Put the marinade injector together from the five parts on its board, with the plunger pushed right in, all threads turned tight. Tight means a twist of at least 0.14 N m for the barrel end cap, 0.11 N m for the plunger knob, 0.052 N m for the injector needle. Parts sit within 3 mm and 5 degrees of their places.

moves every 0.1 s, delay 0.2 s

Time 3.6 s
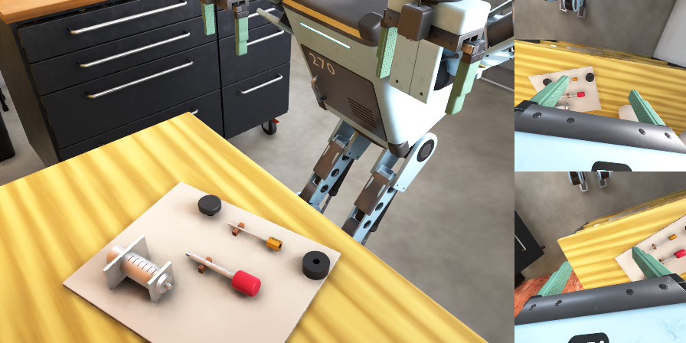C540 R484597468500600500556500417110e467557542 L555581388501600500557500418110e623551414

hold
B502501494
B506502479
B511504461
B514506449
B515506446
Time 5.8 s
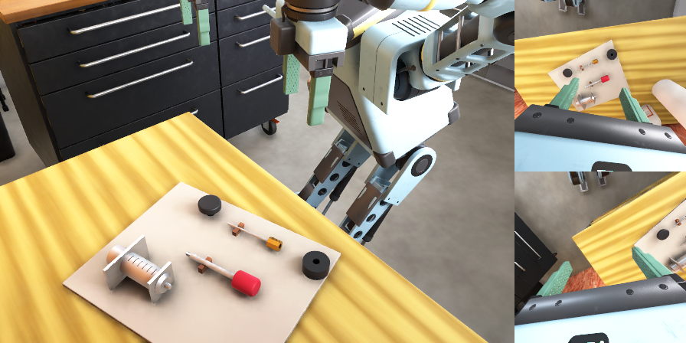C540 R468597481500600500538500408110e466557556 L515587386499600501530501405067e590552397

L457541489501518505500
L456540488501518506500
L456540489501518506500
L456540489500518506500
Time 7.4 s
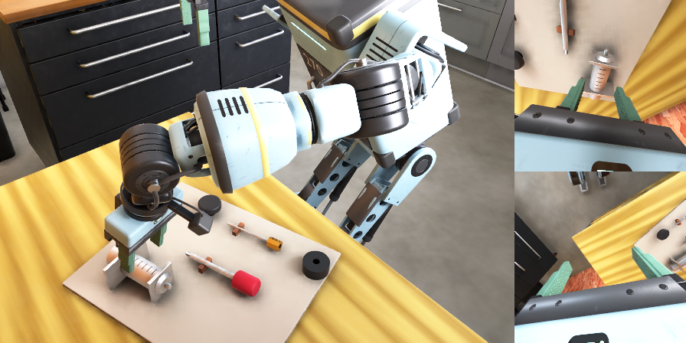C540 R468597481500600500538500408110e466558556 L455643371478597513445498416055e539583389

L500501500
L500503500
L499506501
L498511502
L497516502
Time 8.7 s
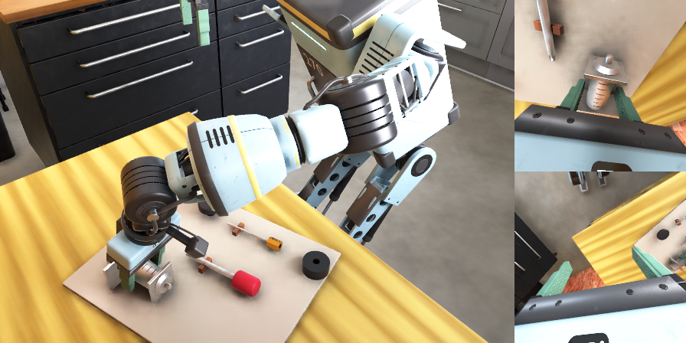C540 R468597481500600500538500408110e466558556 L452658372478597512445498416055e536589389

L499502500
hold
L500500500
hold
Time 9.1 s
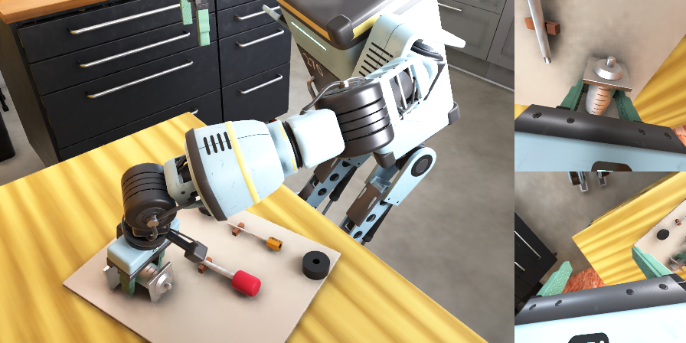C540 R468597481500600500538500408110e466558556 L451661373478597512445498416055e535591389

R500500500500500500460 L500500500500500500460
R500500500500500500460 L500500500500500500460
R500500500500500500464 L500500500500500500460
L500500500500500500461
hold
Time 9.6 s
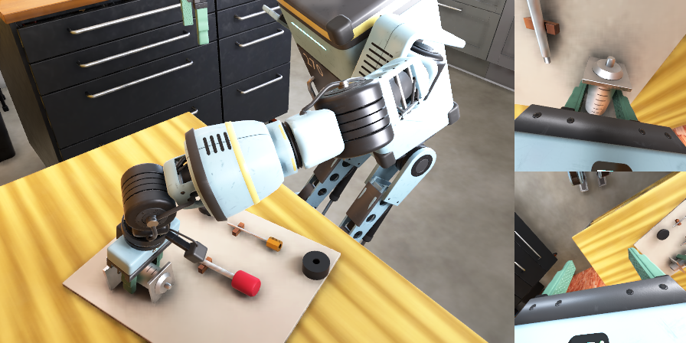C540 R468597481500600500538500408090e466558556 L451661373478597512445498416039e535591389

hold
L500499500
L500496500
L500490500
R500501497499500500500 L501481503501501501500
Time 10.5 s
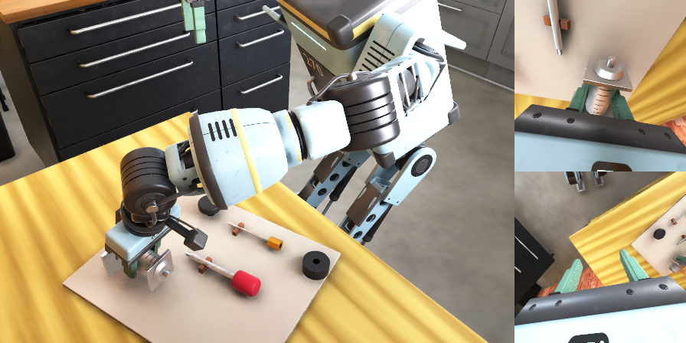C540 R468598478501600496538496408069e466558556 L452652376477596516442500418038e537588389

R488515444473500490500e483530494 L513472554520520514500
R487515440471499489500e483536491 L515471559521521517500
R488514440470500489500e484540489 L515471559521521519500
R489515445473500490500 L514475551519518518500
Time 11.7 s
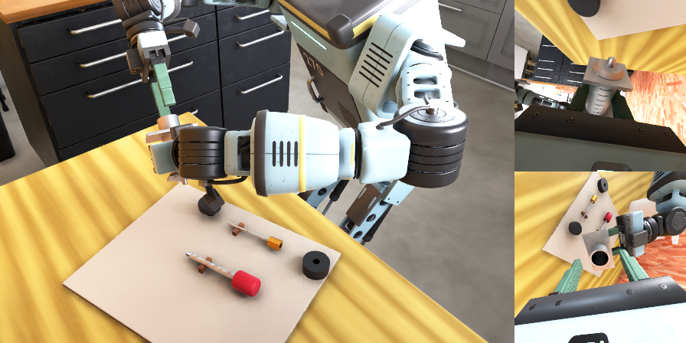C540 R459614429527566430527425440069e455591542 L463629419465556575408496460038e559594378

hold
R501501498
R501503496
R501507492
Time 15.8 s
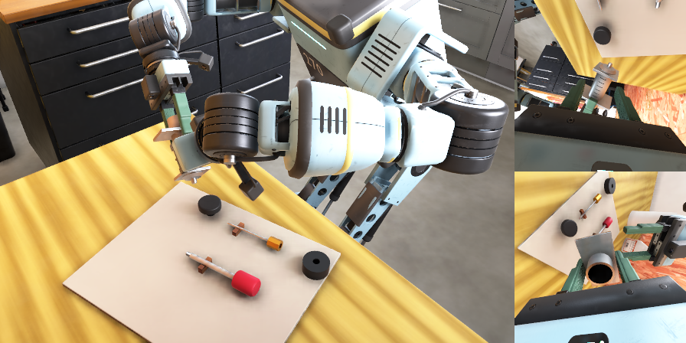C540 R467623420527561426551426457052e456598537 L478621404471574561413507450054e569588378

R520500504485484523500 L537529484479485482500
R521498503485485523500 L537536483479485483500
R519499503486487522500 L535540484480485485500
R517499503487489520500 L531540486482486488500
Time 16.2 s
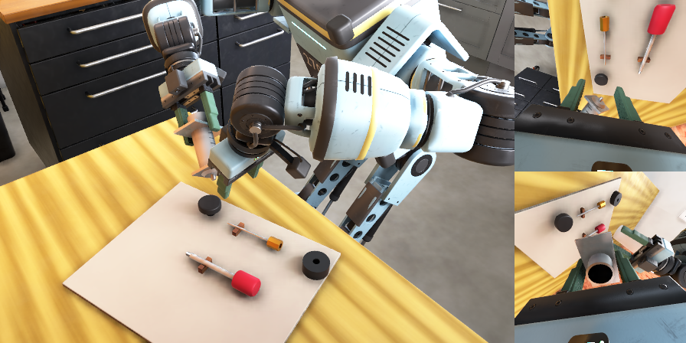C540 R476622422526552419582443490052e454600542 L495631397486594530429511430054e578586378

R513498502490491516500 L525534489485490492500
R509499501493495510500 L516523493490493495500
R505500501496497505500 L508513496495496497500
Le499505499
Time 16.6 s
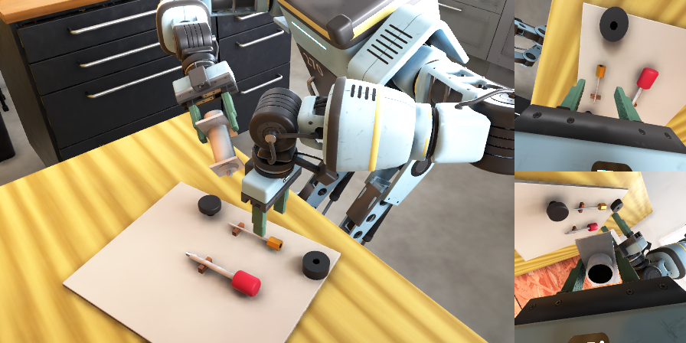C540 R483622422526545415594468512052e452601544 L507647391498600504444502417054e584589377

hold
hold
L500499500499500500500
hold
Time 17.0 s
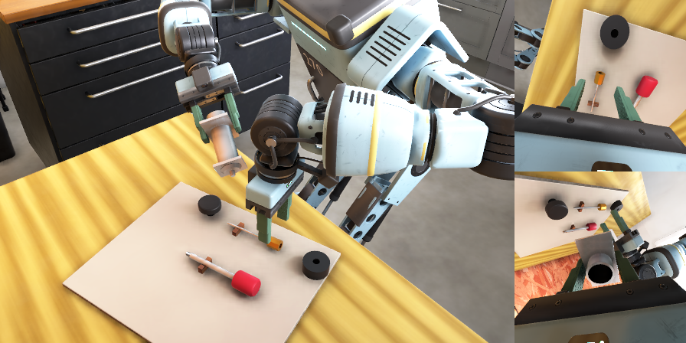C540 R484622423526544414595471514052e452602545 L508649390500600501447500415054e584590377

hold
L500503501500500500483
R500499500 L500506501
L501511501
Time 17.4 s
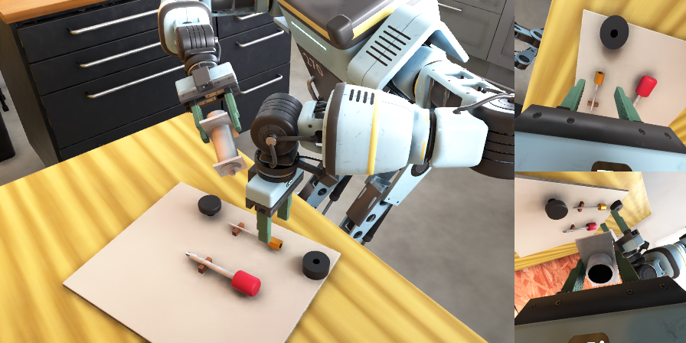C540 R484622423526544414595471514052e452602545 L508649390499600500447500415054e584590377

L501515501
L500517501
L500517501
L500516501
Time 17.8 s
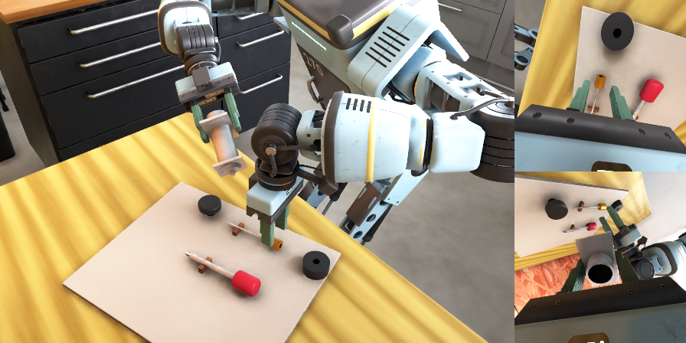C540 R484622423526544414595471514052e452602545 L509655391500600500447500415037e584591377

L500513501
L500508500
L500505500
hold
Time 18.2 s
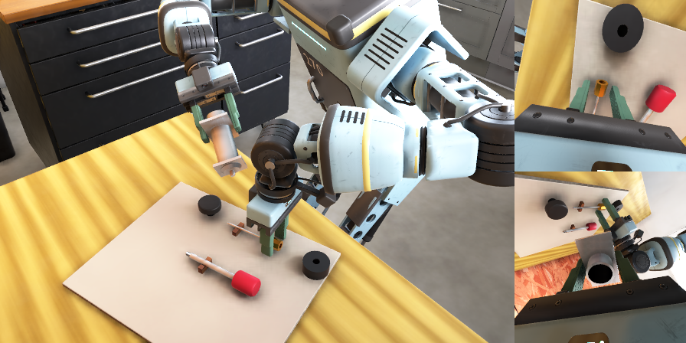C540 R484622423526544414595471514052e452602545 L509661391500600500447500415037e583592376

hold
hold
L500500500500500499475
hold
L500500500500500500500
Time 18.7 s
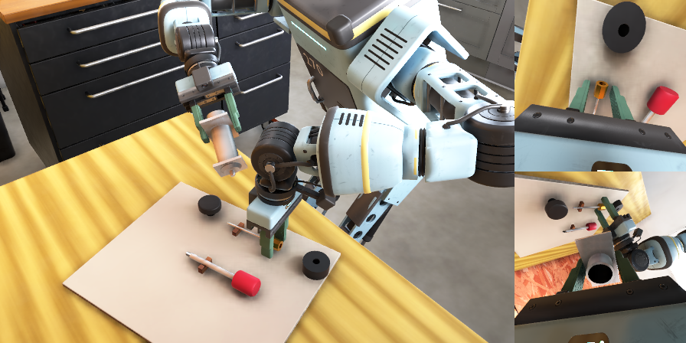C540 R484622423526544414595471514052e452602545 L508662391500600500447500415037e583593376

hold
hold
L500499500500500500491
L500497500
L500494500
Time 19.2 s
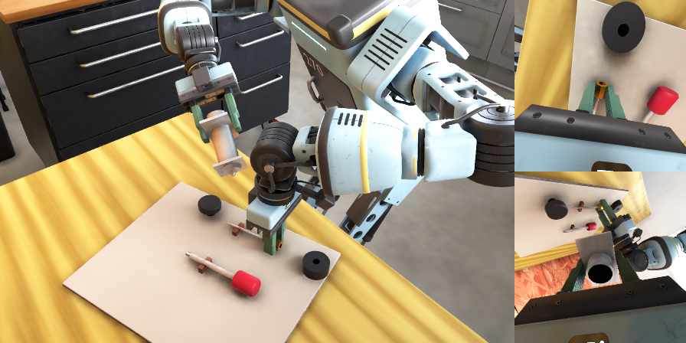C540 R484622423526544414595471514052e452602545 L508662391500600500447500415020e583593376

L500489500500498501500
L499483501501495502500
L497480501502487503500
L495482501503478505500
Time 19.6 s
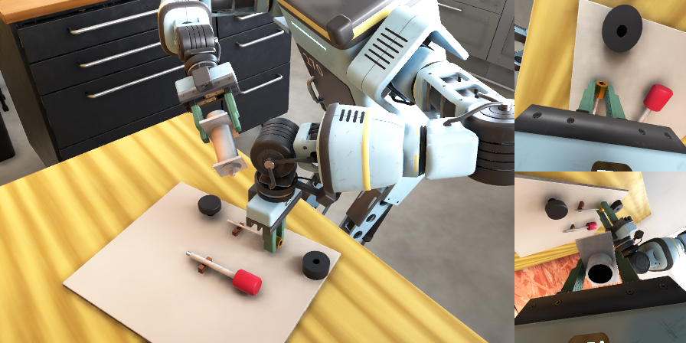C540 R484622423526544414595471514052e452602545 L508659391500600500448500415020e583592376

L493485502505469507500
L492488502507462508500
L491490502509458509500
L490491502511457509500
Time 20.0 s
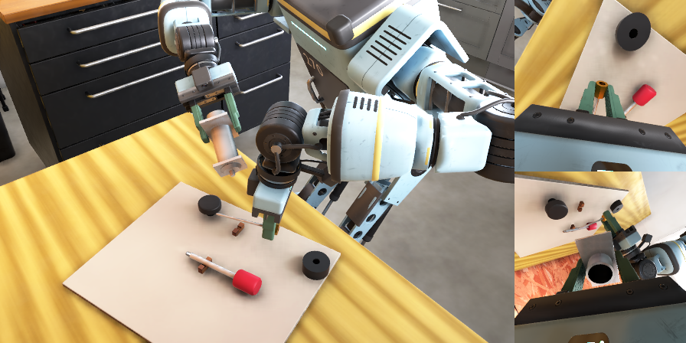C540 R484622423526544414595471514052e452602545 L506652392491600503477501403020e587592377

L491491502514457509500
L491491502516458508500
L491491502517459507500
L490490502519459507500
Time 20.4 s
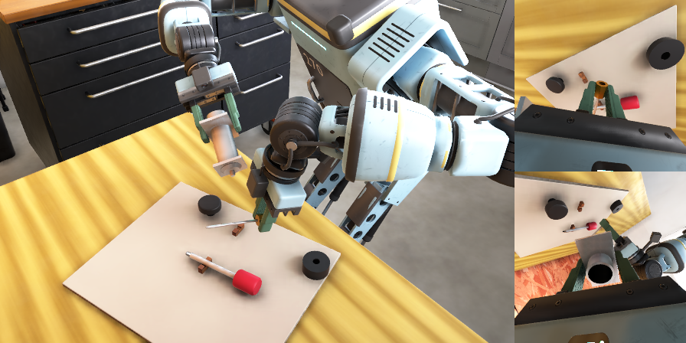C540 R484622423526544414595471514052e452602545 L502647393474596508539518410020e592595377

L491490502521460506500
L491490502522461505500
L491490502524462505500
L491490502525463505500
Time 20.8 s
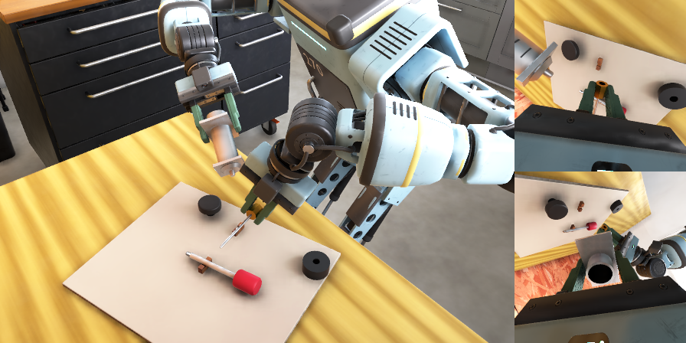C540 R484622423526544414595471514052e452602545 L498643393458590514579544458020e597599377

L491490503524467504500
L492490506522473503500
L493491509516481502500
L494492511509489501500
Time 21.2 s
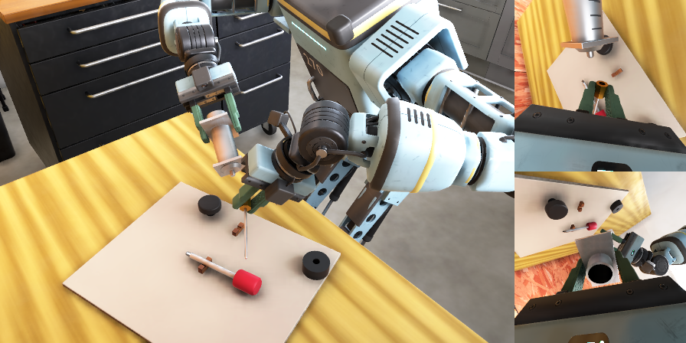C540 R484622423526544414595471514052e452602545 L494639394443581517582553522020e601603378

L496493510505494500500
L498495508502498500500
L499498505
hold
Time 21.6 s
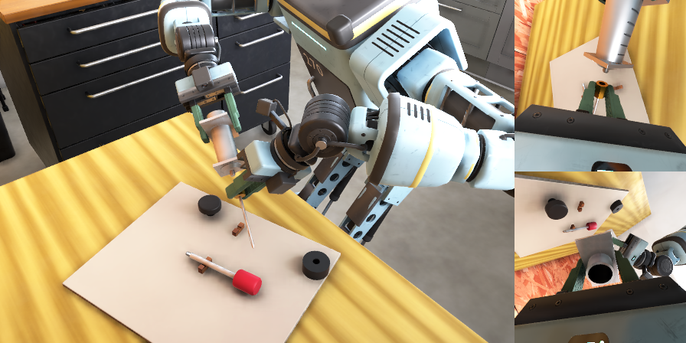C540 R484622423526544414595471514052e452602545 L491635399438577519574548547020e601603378

L500500500
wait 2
R501499498500501500500
R503499496500501501500
R504498496e502492497
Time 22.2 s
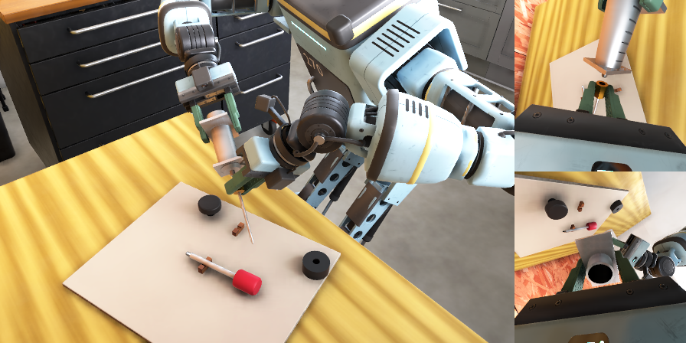C540 R484622423526544414595471514052e452602545 L491635400438576519574548547020e600602378

R503499496500500500500
R502500496
R502501495
R501502495
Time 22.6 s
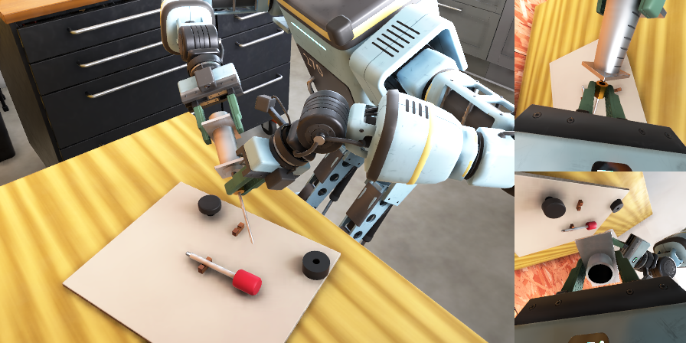C540 R485622421525545414595471513052e453599543 L491635400438576519574548547020e600602378

R501502496501502498500
R501501497503507488500 L500500500
R501501498507512477500
R501500498510518465500
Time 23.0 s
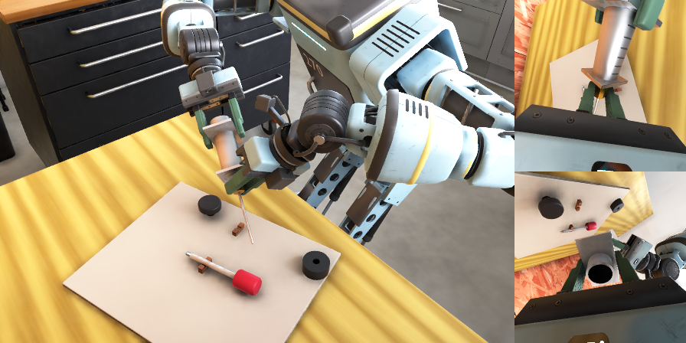C540 R485623419525545414595470512052e454600541 L491635400438576519574548547020e600602378

R501500498513522457500
R502500498514524453500
R502500498514524452500e501499498
R502501498514524453500
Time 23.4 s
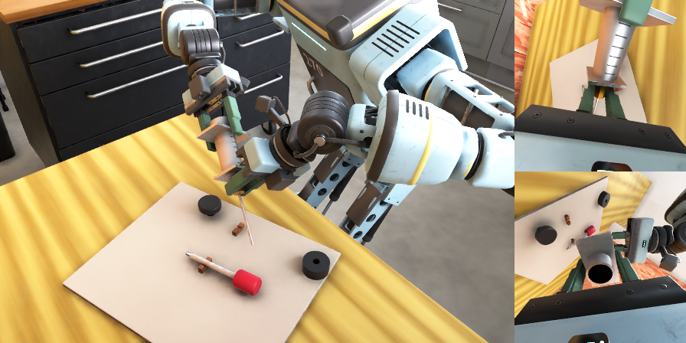C540 R485623418525545414569430483052e454600540 L491635399438576519574548547020e600602378

R502501499514524453500
R502501499514524452500
R502500499514524452500
R503500499514523452500
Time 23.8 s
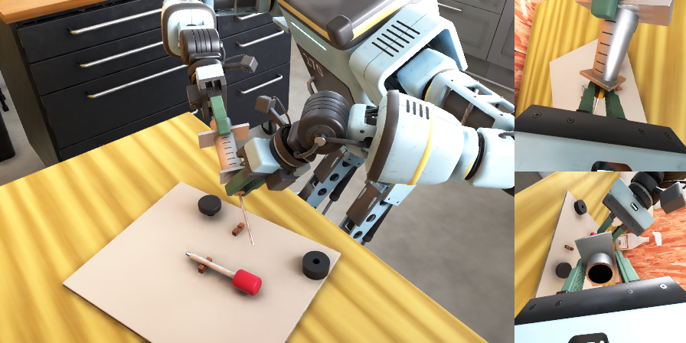C540 R485623418524546414496412452052e454600540 L491635399438577519574548548020e600602378

R503499498513523452500e501500498
R503499498513523452500
R502499498513523452500
R502500498513524452500
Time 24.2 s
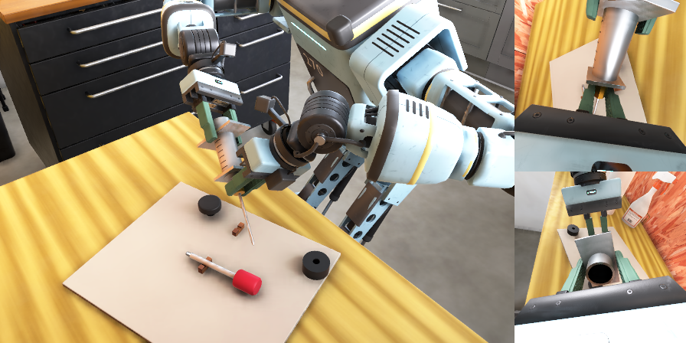C540 R485623418525546415426452453052e454600540 L491635399438577518574548548020e600602378

R502500499513524452500
R502500499513523452500
R502499498513523452500e501498498
R502499498513524452500
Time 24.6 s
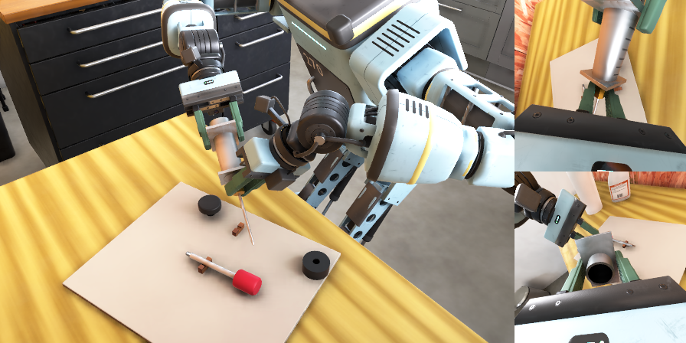C540 R485623418524546414404523485052e455599540 L491635399438577518574548548020e600602378

R503499498513524453500
R502499498513524452500
R501499499513524452500
R501499499512524452500
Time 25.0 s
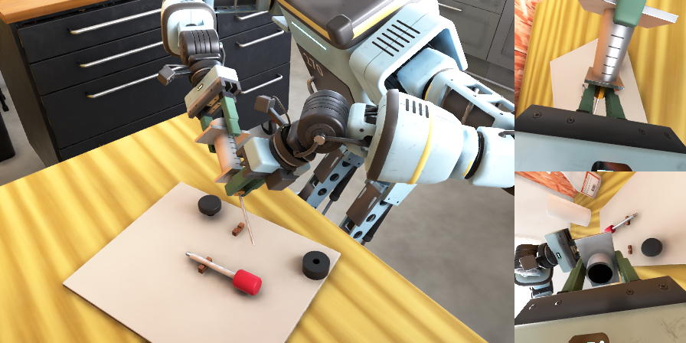C540 R485623418525546415444579526052e455597540 L491635399438577518574548547020e600602378

R501498499512524452500
R501498500513524453500
R501498500513525453500
R501498500513525452500
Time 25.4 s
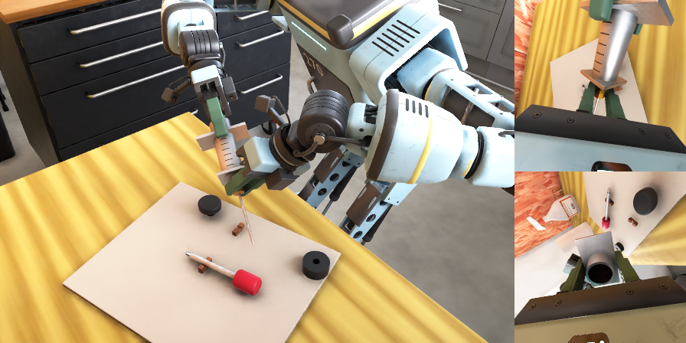C540 R485623418525545415521584551052e455596540 L491635399438577518574548547020e600602378

R500498500512524454500
R501499500509518464500e503484501
R501499501506512475500e510464499 Le500500500
R500499501505510481500
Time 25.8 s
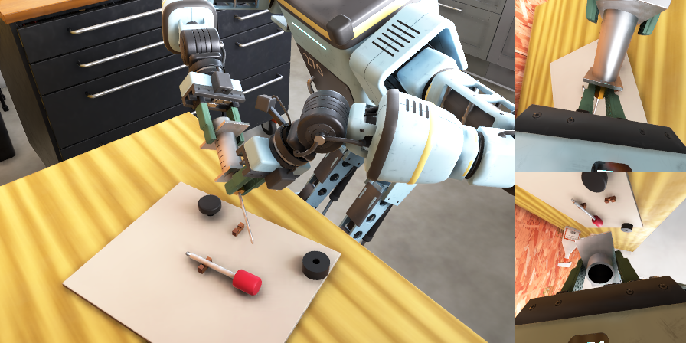C540 R486623418525546415584534543052e455593540 L491635400438576519574549546020e600602378

R500499500506510482500
R499499501505510483500
R499499501503507488500
R499498502502504494500
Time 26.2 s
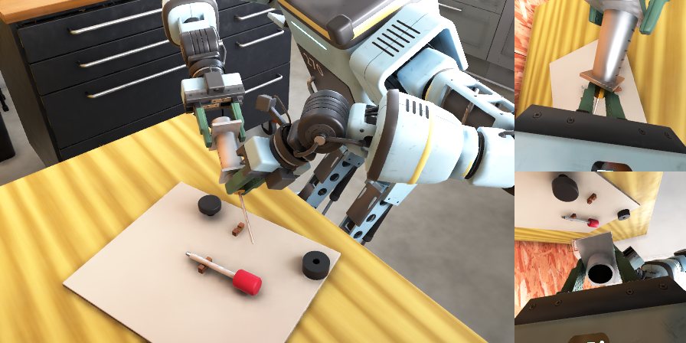C540 R486623418525545414596500528052e459581540 L491635400438576519574548547020e600602378

hold
hold
R499499501500500500500 L500500499500499499511
hold
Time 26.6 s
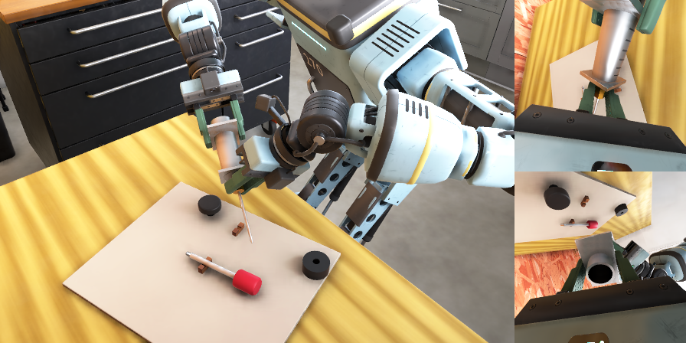C540 R486622419525545414597487521052e461576539 L491635400438576519574548547020e600602378

hold
R500499500497496508500
R500499500493490519500e501498500
R500499500490484532500
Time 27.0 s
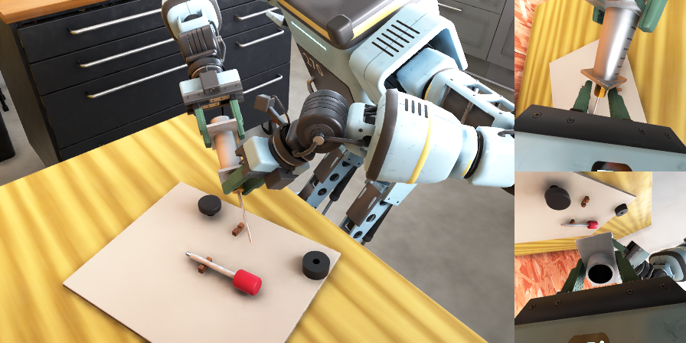C540 R485622419525545414597487521052e461576539 L491635400439577519574548547031e600602378

R500499501487478543500 L500500500
R501499501485475548500
R499500500485474549500
R500499500485474550500
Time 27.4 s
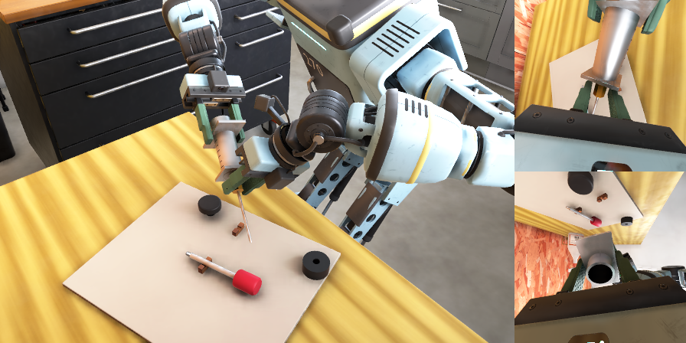C540 R486622419525545414584534542052e461577540 L491635400439577519574548547031e600602378

R500499500484474550500
R501498500484474549500
R499499500484475549500
R499499500484475550500
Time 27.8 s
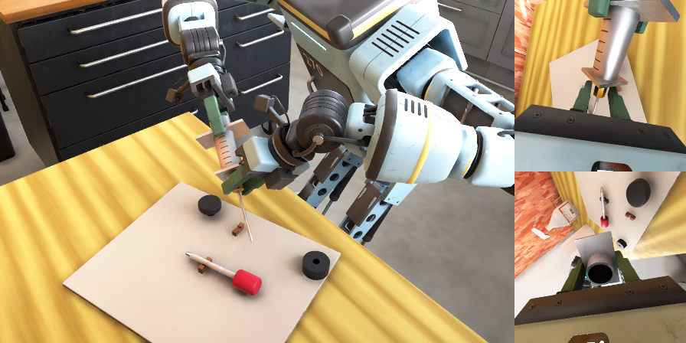C540 R485622419525545414515586550052e458584541 L491635400439577519574548547031e600602378

R500499500485474550500
R501499500485474550500
R500499500484474550500
R501499500484474550500
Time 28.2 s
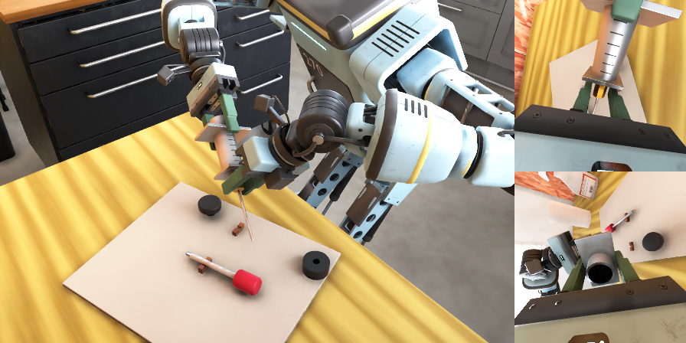C540 R485622419525545414436574520052e455591541 L491635400439577519574548547031e600602378

R500499500485474550500
R500498500485474550500
R500499500485474549500
R501500500484474550500
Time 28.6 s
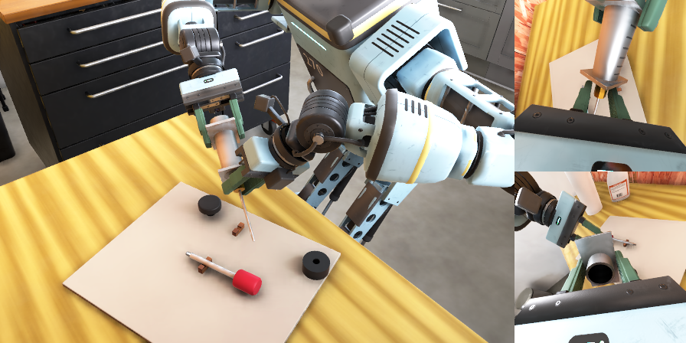C540 R485622419525545414403507476052e455596541 L491635400439577519574548547031e600602378

R500499500484474550500
R500499501485474550500
R500499501485474550500e500498501
R501499500484474550500
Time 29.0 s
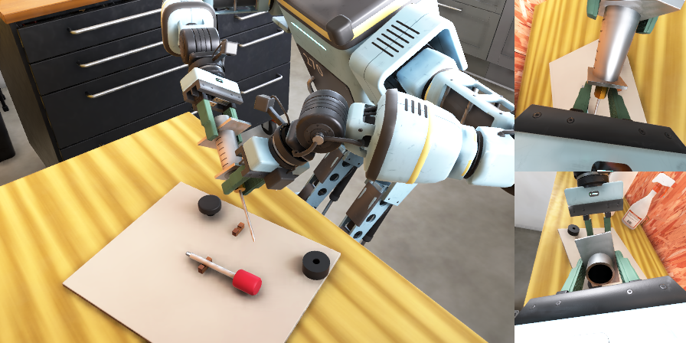C540 R485622419525545414443436449052e454599541 L491635400439577519574548547031e600602378

R500499500484474550500
R500500500485474550500
R500499500485474550500
R501499500487478543500e500498501
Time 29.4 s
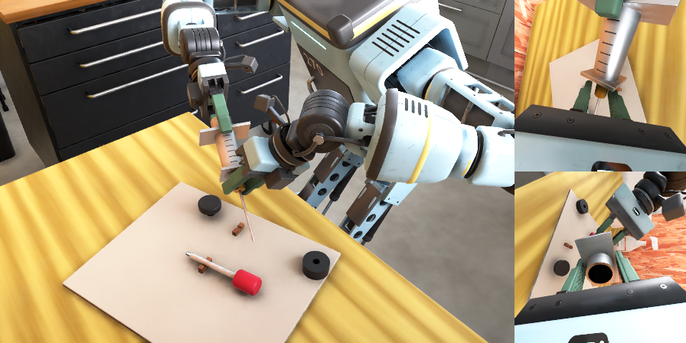C540 R485623419525545414524411460052e454599541 L491635400439577519574548547031e600602378

R500499500490484532500
R500499500493490519500
R500500500497496508500
hold
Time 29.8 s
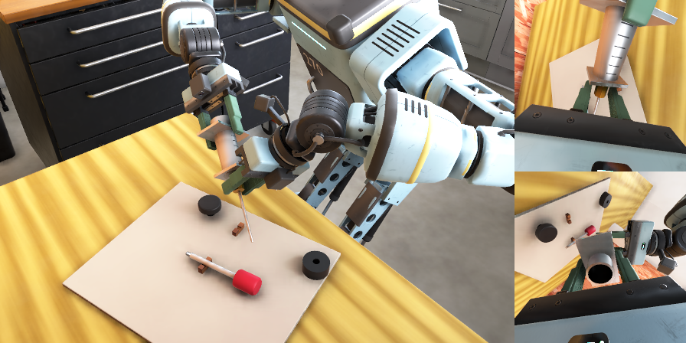C540 R485622419524545414581442493052e454599541 L491635400439577519574548547031e600602378

hold
hold
hold
R500498501
hold
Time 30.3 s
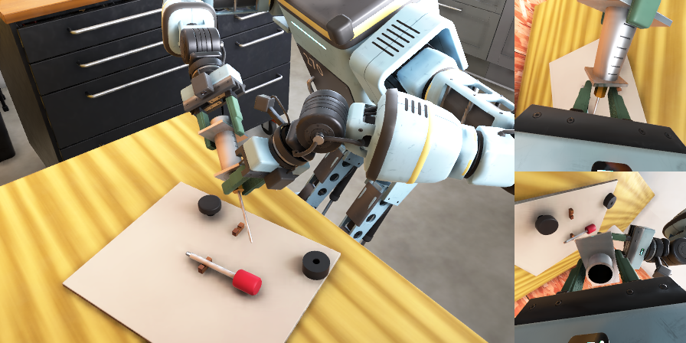C540 R485623419524545414585448497052e454599541 L491635400439577519574548547031e600602378

hold
hold
L500500500500500500482
hold
hold
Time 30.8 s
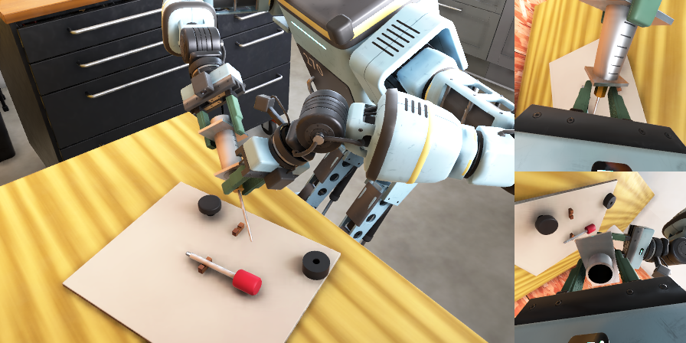C540 R485622419524545414585448497052e454599541 L491635400439577519574548547031e600602378

hold
R500499500500501497500
R500499500503506487500 L500500500500500500491
R500499500507513475500
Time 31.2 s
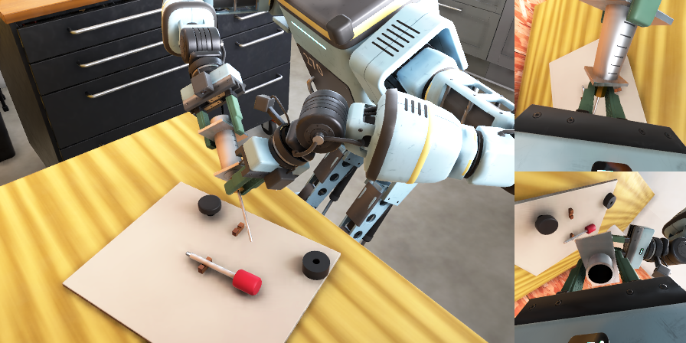C540 R485622419524545414585448496052e454599541 L491635400439577519574548547020e600601378

R501499500510518463500e500498500
R501499500512522456500
R501499500513523454500 L500499500499500501500
R501499500514523453500
